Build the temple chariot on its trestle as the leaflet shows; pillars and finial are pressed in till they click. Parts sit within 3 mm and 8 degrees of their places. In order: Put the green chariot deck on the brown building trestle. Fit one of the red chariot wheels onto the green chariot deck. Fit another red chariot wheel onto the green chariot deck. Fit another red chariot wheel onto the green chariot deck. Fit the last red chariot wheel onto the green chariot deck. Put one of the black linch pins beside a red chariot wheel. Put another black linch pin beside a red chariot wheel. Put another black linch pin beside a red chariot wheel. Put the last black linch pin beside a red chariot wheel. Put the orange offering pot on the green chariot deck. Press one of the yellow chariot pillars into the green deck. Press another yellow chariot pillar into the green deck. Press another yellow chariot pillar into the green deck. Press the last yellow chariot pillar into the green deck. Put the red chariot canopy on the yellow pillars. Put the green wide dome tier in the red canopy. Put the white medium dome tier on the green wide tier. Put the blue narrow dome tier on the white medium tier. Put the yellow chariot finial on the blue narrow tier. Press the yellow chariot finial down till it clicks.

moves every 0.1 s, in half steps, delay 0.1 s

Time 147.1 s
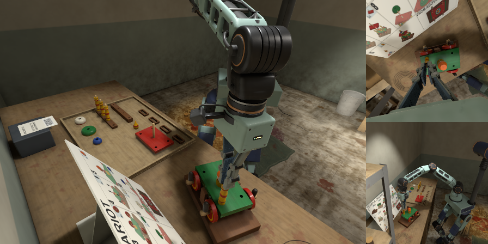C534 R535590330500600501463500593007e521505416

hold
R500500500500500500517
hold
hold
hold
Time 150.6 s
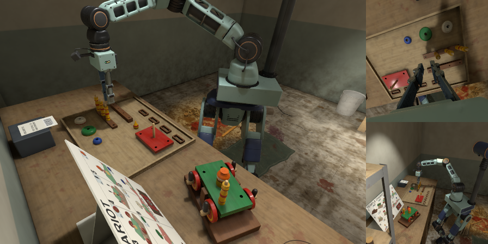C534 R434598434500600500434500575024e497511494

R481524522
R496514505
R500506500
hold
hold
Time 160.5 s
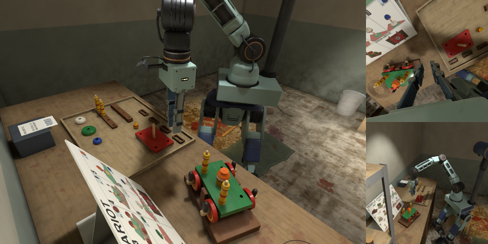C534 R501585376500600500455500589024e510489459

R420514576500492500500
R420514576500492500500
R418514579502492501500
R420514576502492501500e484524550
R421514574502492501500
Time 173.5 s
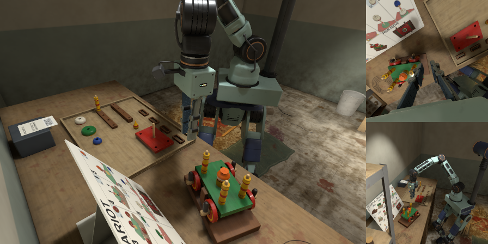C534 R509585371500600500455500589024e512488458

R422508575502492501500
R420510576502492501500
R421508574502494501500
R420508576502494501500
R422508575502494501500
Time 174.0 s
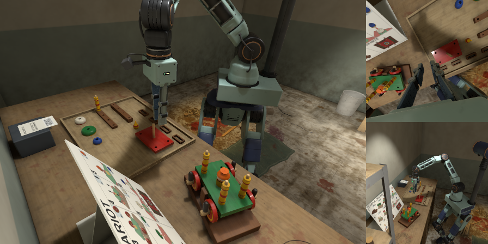C534 R487587390501600499449501586024e509490474

R421508574502494501500
R421508574502494501500
R420508576502494501500
R420508576499494502500
R422508575499494502500
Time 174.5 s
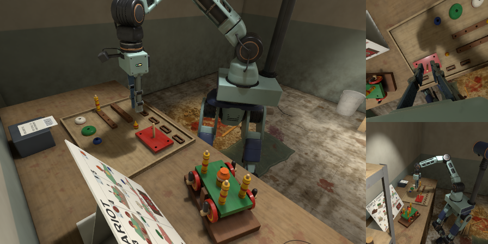C534 R465589410501600500444500583024e506495486

R422508575502494501500
R423508573502494501500
R420508576501494503500
R422508575501494503500
R423508573500494500500
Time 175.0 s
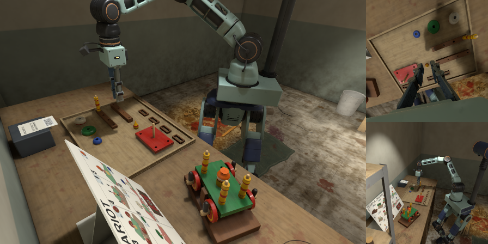C534 R443591429500600500439500579024e502504494

R422508575500494500500
R422508575501494503500
R423512573501492503500
R425518569502492501500
R432530564502494501500
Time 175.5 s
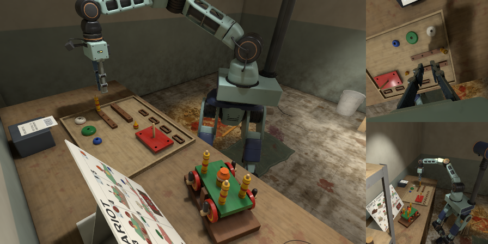C534 R421594449501600499434501575024e495516495

R446540552
R469538530
R487530509
R497516501
hold
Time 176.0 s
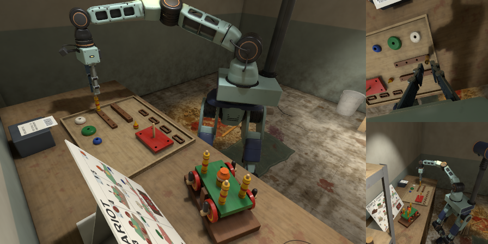C534 R411602458501600500432501573024e492524493

hold
hold
hold
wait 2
R499512497
R499522497
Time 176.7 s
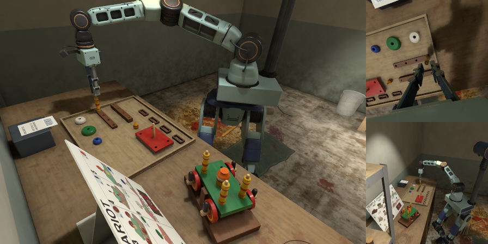C534 R411603458500600500432500574024e492524494

R499522497
R500516500
hold
hold
hold
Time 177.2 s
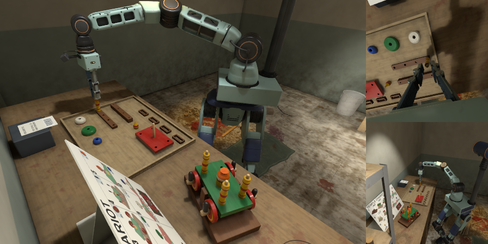C534 R411607457500600500432500573024e491526494

R500500500498500499476
hold
hold
R500500500
hold
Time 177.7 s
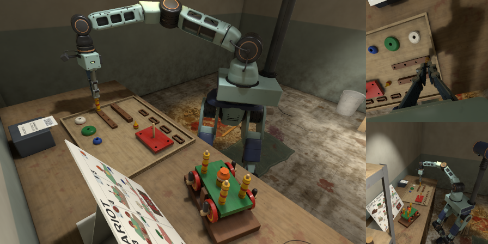C534 R411607457500600499432501573007e491526494

hold
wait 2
R500482500
R503460497
R523438482
R546432462
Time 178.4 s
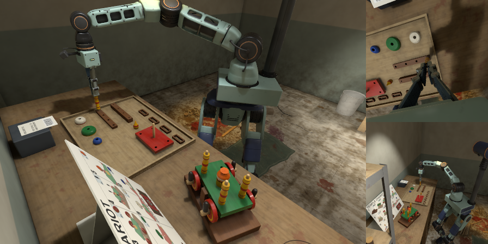C534 R412601457500600499432501574007e493521494

R566444446502504501500
R578464434500510500500
R584480431498510499500
R584486431499508497500
R584490431499508497500
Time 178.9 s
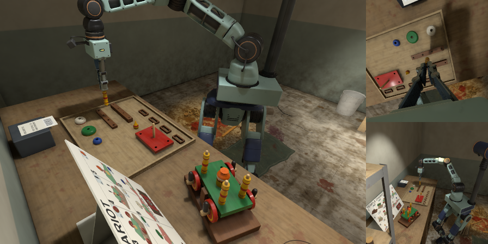C534 R432590442499600500437499577007e501505497

R585490429499508497500
R585488429498508499500
R584490431498508499500
R585490429499506497500
R586490427499506497500
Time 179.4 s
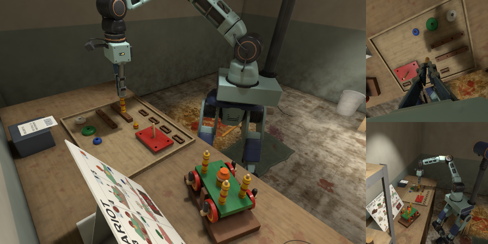C534 R455587424499600499443500582007e508495493

R585490429501508498500
R587490430500508500500
R584490431498506499500
R583490432498506499500
R586490431499508497500
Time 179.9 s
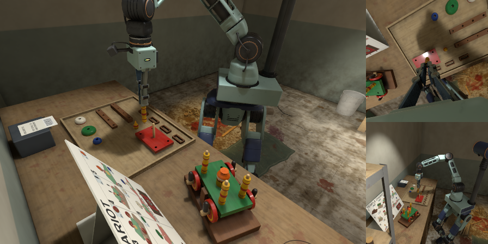C534 R477585407499600500448500586007e512488485

R586490431499508497500
R584490431498506499500
R587490430498506499500
R586488431500508500500
R587488430501508498500
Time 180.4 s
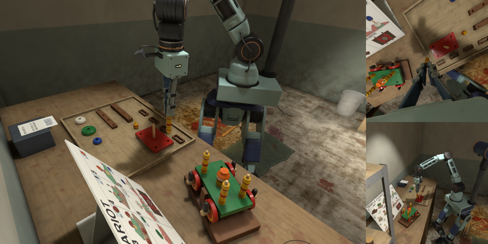C534 R503582387499600500455500589007e518481468

R586490431499508497500
R584490431498508499500
R584492431498510499500
R586496431498512499500
R579506437
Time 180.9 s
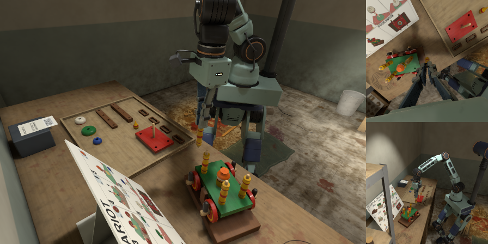C534 R527579369499600500463500593007e523481451

R566516446
R540524465
R516526485
R503516497
hold
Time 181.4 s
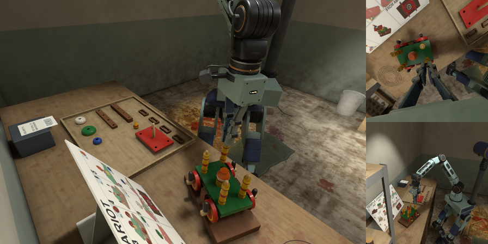C534 R539584359499600500465500594007e524483441

hold
R499500502
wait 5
R500502500
R501506498
R501508498
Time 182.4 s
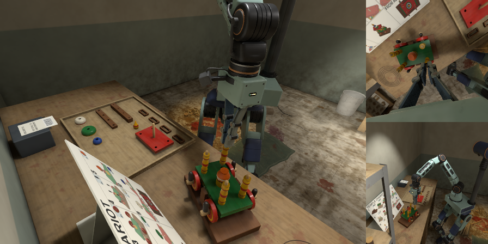C534 R539585360499600500465500594007e524484442

R501510498
R500510500
R500510500
R500510500
R500512500
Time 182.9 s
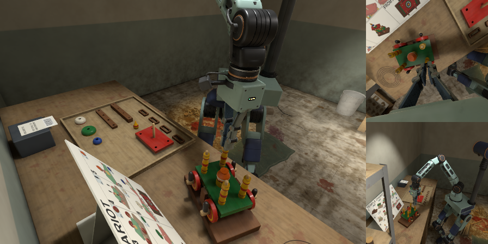C534 R539588359499600500465500594007e523485441

R500510500
hold
hold
hold
R500506500
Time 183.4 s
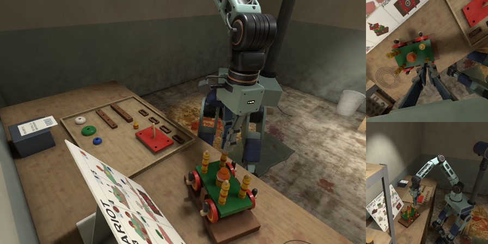C534 R539589359499600500465500594007e523485440

R500514500
R500520500
R500526500
R498526499
R498522499
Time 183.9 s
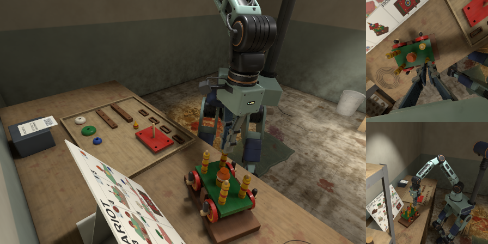C534 R539590359499600499465500594007e523485440

R500512500
R499502502
R499500502
hold
hold
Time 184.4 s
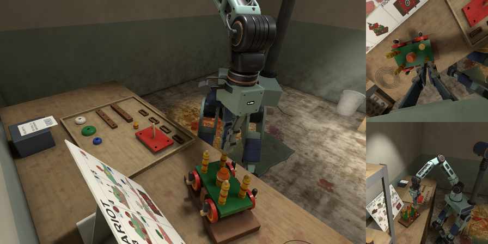C534 R539590360500600499465500594007e523485440

hold
R500500500500500500517
hold
hold
R500502500
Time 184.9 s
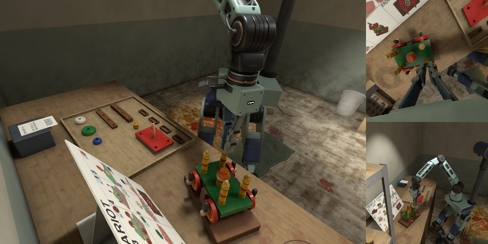C534 R539589359500600499465500594020e523485440

R500498500
R500482500
R496466505
R470470528500498500500
R440482554500494500504
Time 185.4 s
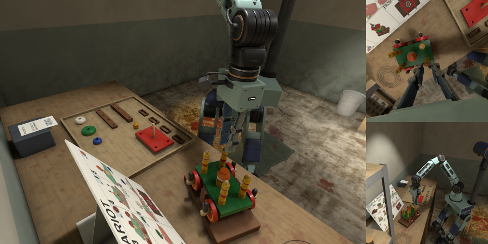C534 R538585360500600499464500593024e523483444

R425500569500486500500
R423512573502480501500
R423520573502480501500
R422524570503484499500
R422524570503486499500
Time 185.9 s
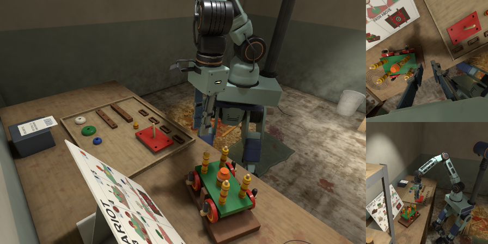C534 R520586377499600499453501588028e519482459

R422524570502484501500e475518561
R423522573502484501500
R423524573502484501500
R424526571502482501500
R425530569502478501500
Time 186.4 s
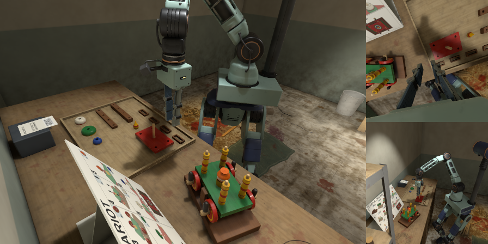C534 R496593397501600500439500579028e511488479

R435536561
R446542550499496502500
R467540529
R489530510
R499516502502500501500
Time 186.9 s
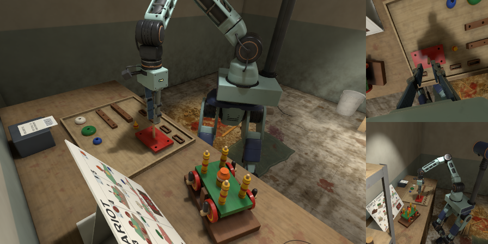C534 R483602409501600499433501574028e507494486

hold
hold
hold
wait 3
R499516502
R500532504
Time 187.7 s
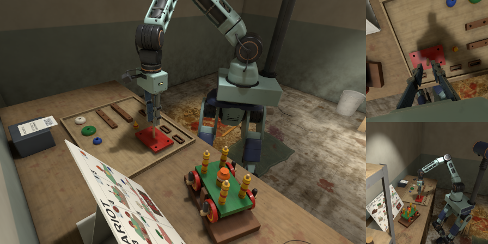C534 R483604410500600500433500574028e506495485

R500546504
R499546502499500502500
R500536500
R500520500
hold
